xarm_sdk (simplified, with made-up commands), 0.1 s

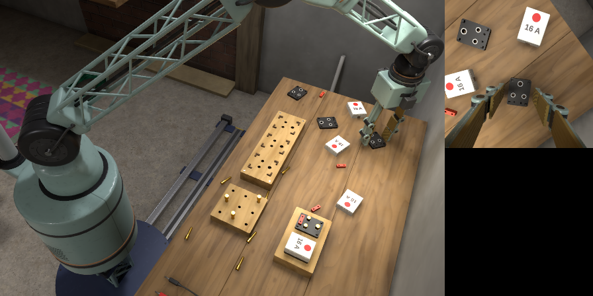R 630 -742 26, 0 0 -100, 69 -72 0, 68. Base. Camera -320 -694 886, 58 32 -75, 49 -87 0
arm.set_servo_cartesian([629.6, -741.6, 25.7, -179.9, 0.0, 43.9])
arm.set_gripper_position(329)
base.move(0.0, 0.0, 0.0)

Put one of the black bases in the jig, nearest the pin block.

arm.set_servo_cartesian([629.6, -741.6, 26.4, -180.0, 0.0, 43.9])
arm.set_gripper_position(189)
